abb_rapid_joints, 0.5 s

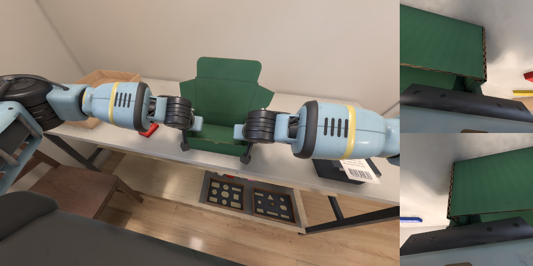R joints 126 25 -105 106 53 -77 86, 590 -88 30, 58 -6 -81, -3 100 -9, 14. L joints 124 35 -102 110 52 -74 85, 590 138 31, 56 2 -83, -2 100 1, 9. Torso joints 311. Base. Camera 218 17 430, 65 15 -74, 22 -98 0
T_ROB_R: MoveAbsJ [126.2,24.7,-104.8,105.6,52.5,-76.8,86.0], vmax, fine, tool0;
T_ROB_R: g_MoveTo 13.5;
T_ROB_L: MoveAbsJ [123.9,35.0,-101.6,110.2,51.6,-74.1,84.8], vmax, fine, tool0;
T_ROB_L: g_MoveTo 9.0;
Set_torso [310.7];
Set_base [0.0,0.0,0.0];

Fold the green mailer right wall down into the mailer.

T_ROB_R: MoveAbsJ [124.5,22.5,-106.7,103.0,51.5,-77.9,86.5], vmax, fine, tool0;
T_ROB_R: g_MoveTo 28.0;
T_ROB_L: MoveAbsJ [124.0,34.8,-101.6,109.9,51.9,-74.2,84.5], vmax, fine, tool0;
T_ROB_L: g_MoveTo 0.2;
Set_base [0.0,0.1,0.0];
